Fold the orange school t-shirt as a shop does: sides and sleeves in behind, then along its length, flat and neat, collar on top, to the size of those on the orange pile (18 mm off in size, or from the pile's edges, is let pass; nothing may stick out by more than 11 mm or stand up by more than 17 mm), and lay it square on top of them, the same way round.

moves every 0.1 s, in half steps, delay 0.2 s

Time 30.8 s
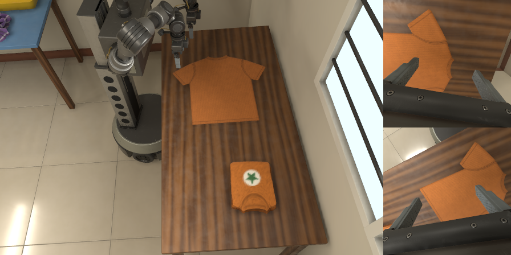C557 R472782532500600500514500599110e437696478 L488794596500600500514500599110e490712658

hold
R500496500 L500496500
R500488500e500490500 L500488500e500490500
R500478500e502478499 L500478500e500478500
R498468501e502466499 L500468500e502466499
R498460501e500460500 L498460501e500460500
R500450500e496456500 L498450501e496454502
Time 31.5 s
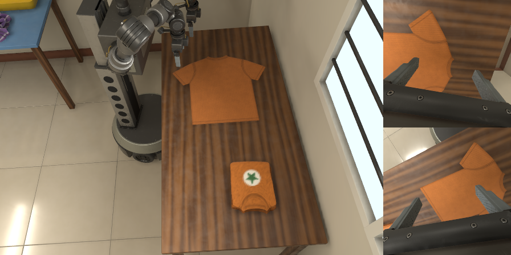C557 R473778532500600500514500599110e437694478 L488790596500600500514500599110e489710659

R500450500e494456501 L500448500e496454502
R500454500e498456501 L500452500e498456501
R500460500e500458500 L500460500e500458500
R500458500e500458500 L500460500e500458500
R500456500e500458500 L500458500e500458500
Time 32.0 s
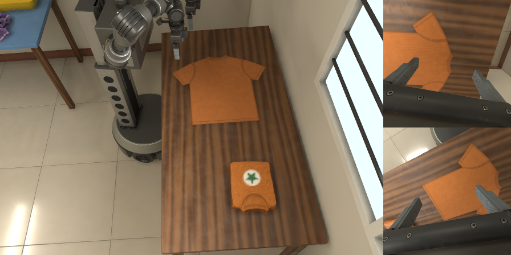C557 R472766532500600500514500599110e436683478 L488778596500600500514500599110e489698659

R500456500e500458500 L500456500e500458500
R500460500e500458500 L500458500e500458500
R500458500e500458500 L500458500e500458500
R500460500e502458499 L500460500e502460499
R500460500e502458499 L500460500e502460499
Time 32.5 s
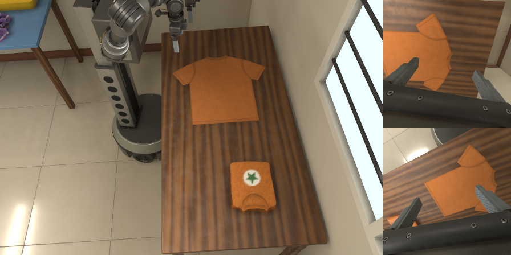C557 R472754532500600500514500599110e436671478 L488766596500600500514500599110e489687659

R500456500e500456500 L500456500e500456500
R498456501e500456500 L498456501e498456501
R498458501e500458500 L498460501e500458500
R500460500e500460500 L500460500e500460500
R500460500e500460500 L500460500e500460500
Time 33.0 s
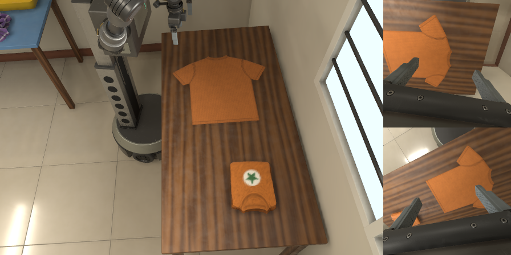C557 R472743532500600500514500599110e436660478 L488755596500600500514500599110e489675659

R500460500e500460500 L500458500e500458500
R500460500e500460500 L500460500e500460500
R500464500e502460499 L500464500e502462499
R500472500e506464499 L500474500e507468497
R500484500e506478499 L500484500e505480498
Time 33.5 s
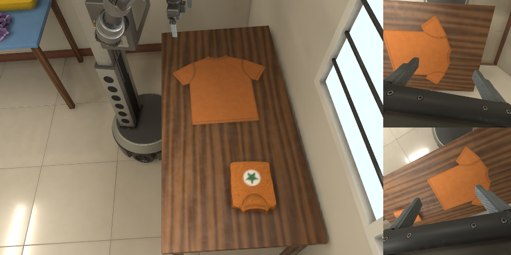C557 R472732532500600500514500599110e436649478 L488744596500600500514500599110e489664659

hold
hold
hold
hold
hold
